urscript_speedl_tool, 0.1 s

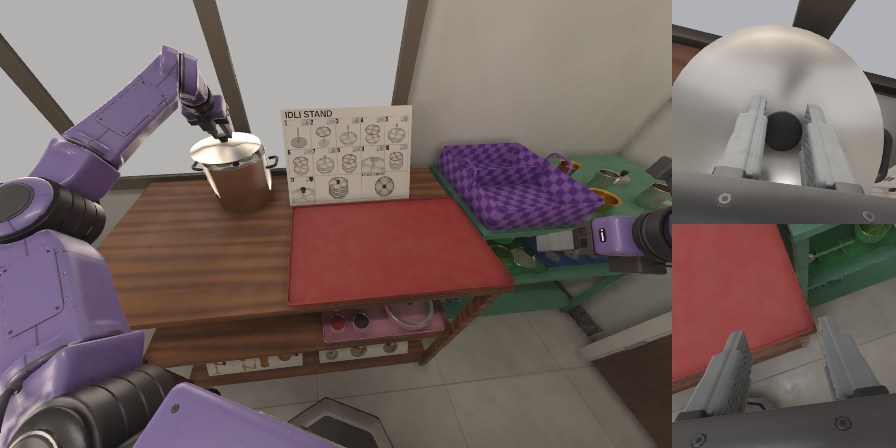R 404 306 255, 5 82 57, 100 0 -9, 54. L -334 274 651, -10 81 58, 99 0 16, 29. Base. Head 17 45. Camera 1285, 0 71 71, 100 0 0

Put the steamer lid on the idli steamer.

speedl(in_tool([0.000, 0.000, 0.000, 0.00, 0.00, 0.00]), a=5) # right
rq_move(110) # right
speedl(in_tool([0.001, 0.012, 0.000, 0.00, 0.00, 0.00]), a=5) # left
rq_move(204) # left
set_base([0.000, 0.000, 0.00])
set_head([0.00, 0.00])
